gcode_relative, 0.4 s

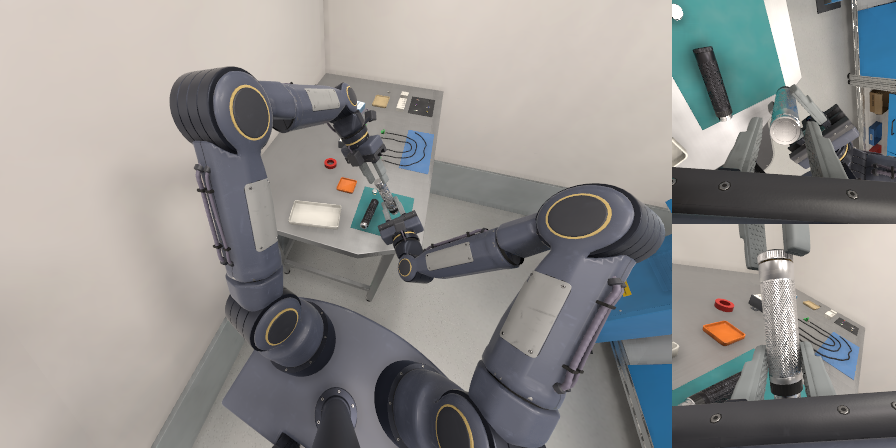R 498 82 137, 82 57 -9, 54 -69 48, 29. L 502 139 214, 0 -57 -82, -21 -80 56, 40. Camera 36 33 677, 49 25 -83, 46 -89 0

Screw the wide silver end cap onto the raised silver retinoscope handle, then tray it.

T1 G91 G1 X0.0 Y0.0 Z0.0 A0.0 B0.0 C0.0 S18.2
T2 G91 G1 X0.1 Y0.2 Z0.3 A-0.1 B0.2 C0.2 S17.7
